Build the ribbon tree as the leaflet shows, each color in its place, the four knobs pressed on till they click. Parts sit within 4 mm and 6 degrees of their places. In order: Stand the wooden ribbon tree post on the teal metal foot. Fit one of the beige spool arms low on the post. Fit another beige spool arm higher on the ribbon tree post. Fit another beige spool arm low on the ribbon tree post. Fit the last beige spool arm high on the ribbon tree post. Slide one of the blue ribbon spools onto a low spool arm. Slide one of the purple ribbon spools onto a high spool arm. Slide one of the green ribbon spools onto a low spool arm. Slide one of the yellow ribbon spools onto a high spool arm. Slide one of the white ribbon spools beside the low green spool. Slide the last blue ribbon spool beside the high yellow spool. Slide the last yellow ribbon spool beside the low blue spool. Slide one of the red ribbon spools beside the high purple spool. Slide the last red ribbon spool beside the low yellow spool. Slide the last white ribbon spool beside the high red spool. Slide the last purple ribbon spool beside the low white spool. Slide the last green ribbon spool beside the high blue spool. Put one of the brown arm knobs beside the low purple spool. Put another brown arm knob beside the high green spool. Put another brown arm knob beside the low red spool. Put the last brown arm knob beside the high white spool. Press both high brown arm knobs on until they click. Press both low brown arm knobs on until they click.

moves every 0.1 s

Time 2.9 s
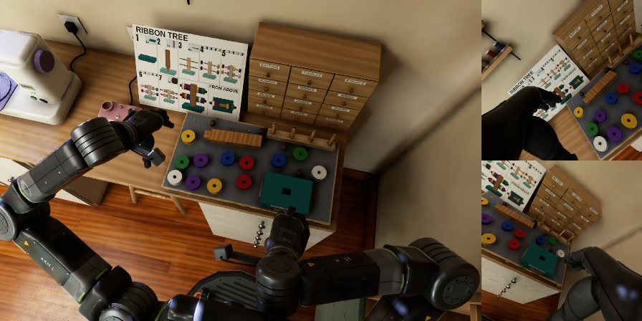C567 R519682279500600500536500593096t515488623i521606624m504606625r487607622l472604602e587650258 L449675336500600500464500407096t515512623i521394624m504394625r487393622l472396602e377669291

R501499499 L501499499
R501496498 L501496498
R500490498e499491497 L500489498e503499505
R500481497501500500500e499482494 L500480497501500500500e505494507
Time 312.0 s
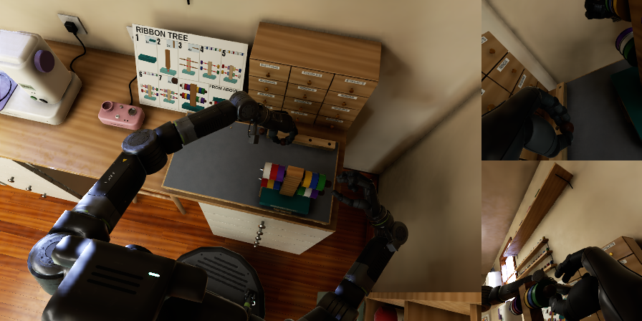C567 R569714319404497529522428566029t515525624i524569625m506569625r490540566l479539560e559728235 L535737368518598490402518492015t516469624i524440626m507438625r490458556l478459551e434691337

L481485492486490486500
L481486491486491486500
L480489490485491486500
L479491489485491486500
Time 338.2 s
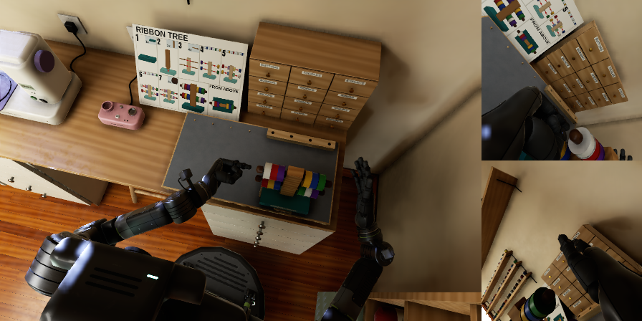C567 R570714319415479548553464577027t559602574i526641599m504647608r482638604l458614593e551735218 L504714334599505511512462408000t521456580i517453624m506456575r490460566l477462560e391736288

Rt497487510i491461526m499461518r501483510l500496503
Rt489472514i491428527m500412506r504430513l507466512
Rt478460509i495423515m502406469r507404481l517431494
Rt468457497i499444501m503438450r506424455l518434468
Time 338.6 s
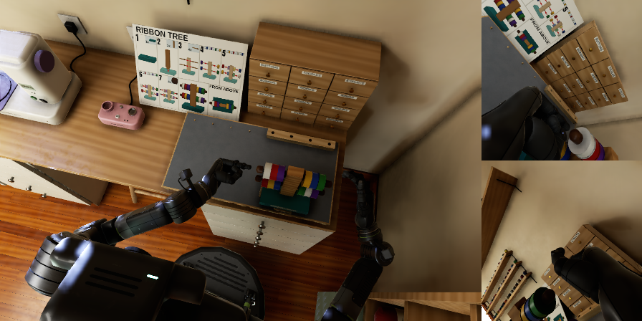C567 R570714319415479548553464577000t547578588i517576629m504564614r486572615l471579604e551735218 L504714334599505511512462408000t521456580i517453624m506456575r490460566l477462560e391736288

Rt476469493m502479461r504468453l507460457
Rt486482495l504490471
Rt494494497r500500492l503500490
R499500501t498498499r500500497l501500497 L500500500
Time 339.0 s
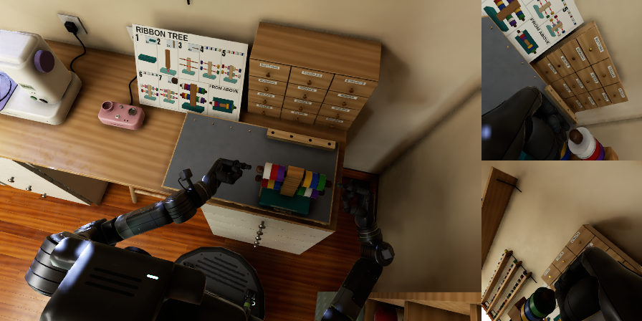C567 R570714319415479548553464577000t524546582i517550625m506544575r490540568l476539561e551735218 L504714334599505511512462408000t521456580i517453624m506456575r490460566l477462560e391736288

R496500502t498498499i500498499r500500498 L503499500
R493500503l501500499 L506499499
R491500503t498499499 L507499499
R492499503i500499500 L507499498
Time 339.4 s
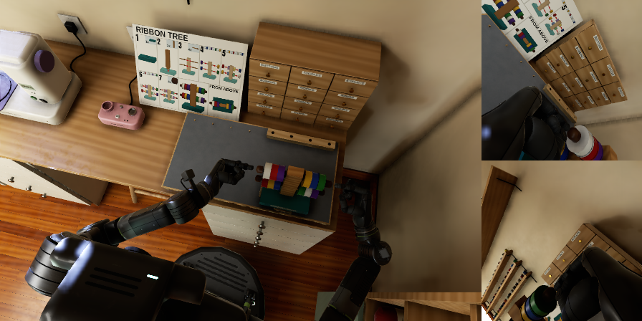C567 R568715320415479548553464577000t522544581i517548624m506543575r490540566l478539560e550735218 L506714334599505511512462408000t521456580i517453624m506456575r490460566l477462560e394737288

R494499502i500498500
Ri500499500
hold
Ri500501500
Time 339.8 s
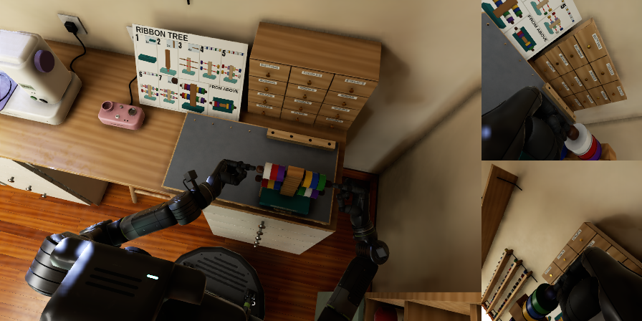C567 R567715320415479548553464577000t521544580i517547624m506543575r490540566l478539560e549736217 L507714333599505511512462408000t521456580i517453624m506456575r490460566l477462560e395737288

hold
hold
hold
Ri500502501
R499499500 L501500501
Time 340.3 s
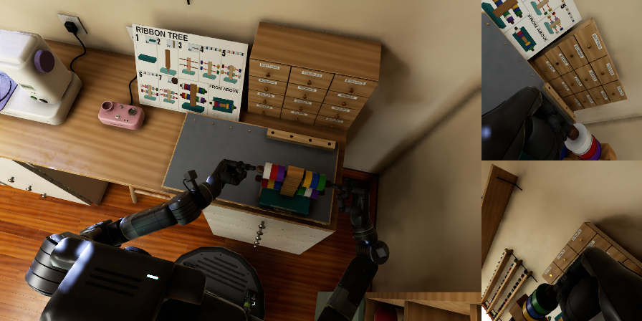C567 R567715320415479548553464577000t521544580i518546624m506543575r490540566l478539560e549736217 L507714333599505511512462408000t521456580i517453624m506456575r490460566l477462560e395737288

R496499501 L503500500
R493499502 L506500499
R492499502 L507500499
R491499503500499500500i499500500 L507499498i500498501
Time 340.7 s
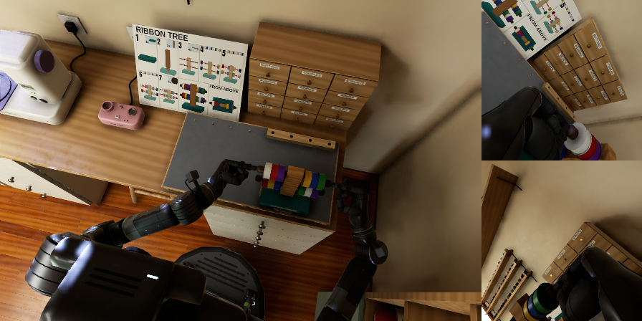C567 R566714320415479549553465577000t521544580i518548625m506543575r490540566l478539560e548736217 L508714334599505512513462408000t521456580i517453624m506456575r490460566l477462560e397738288

R490500503 L508499497
R489500504 L509500497
hold
R489500503 L509501497
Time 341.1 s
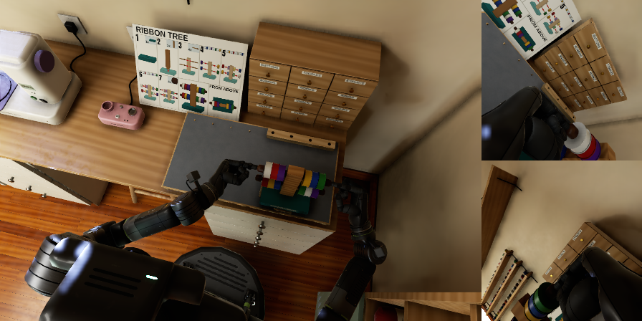C567 R566714320416478549554465577000t521544580i517550625m506543575r490540566l478539560e548736217 L509714334599505512513462408000t521456580i517451625m506456575r490460566l477462560e398738287

Ri500497499
Li499501500
R489501504
Ri501496499 Li499501499
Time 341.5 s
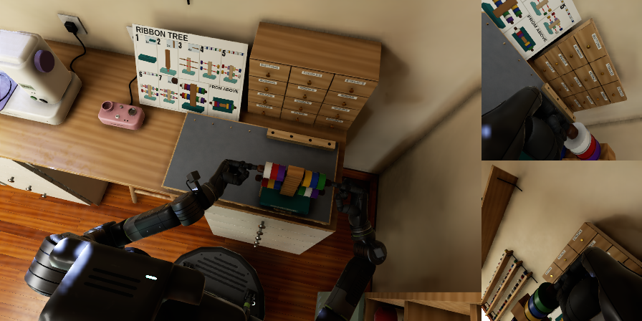C567 R566714320416478549554465577000t521544580i517550625m506543575r490540566l478539560e548736217 L509714334599505513513462408000t521456580i517452625m506456575r490460566l477462560e398738287

Ri501495498
hold
L508499497i499500500
R490501503 L507500497
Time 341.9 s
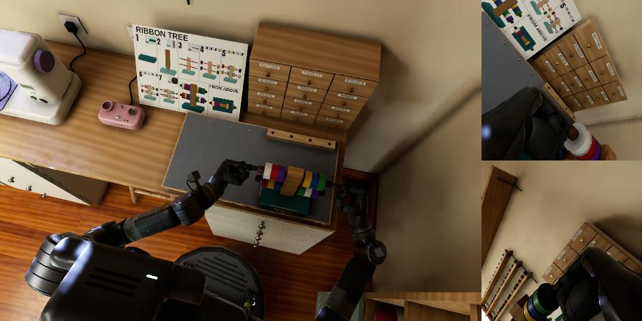C567 R566714320416478549554465577000t521544580i518546624m506543575r490540566l478539560e548736217 L509714334599505512513462408000t521456580i518454624m506456575r490460566l477462560e398738287

R497505501 L500503499
R505510499 L492508501i499498501
R508521499 L489519502500501500500
R510530499 L489530503i499497501e480498489
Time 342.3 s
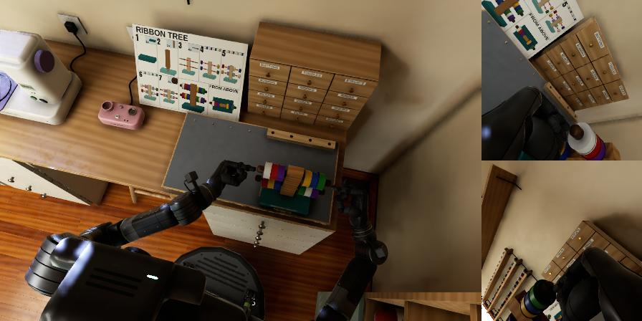C567 R568718320415479548552464577000t521544580i518544623m506543575r490540566l478539560e548736219 L507717334599505511512462408000t521456580i517453624m506456575r490460566l477462560e394738286

R505537500499499500500i500501501 L494537502500501500500i500499500
R501537501 L498537501
R496531502 L502530500
R494523502i499503501 L505522498i500501500
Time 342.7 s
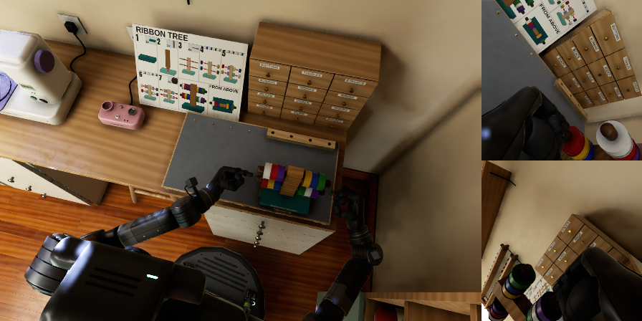C567 R569732320415479547552465578000t521544580i518545624m506543575r490540566l478539560e547736223 L506731334599505510511462408000t521456580i517452624m506456575r490460566l477462560e390738280

R495512501500499499500 L504512498i500502500
R497504501 Li500501500
Li500499500
hold
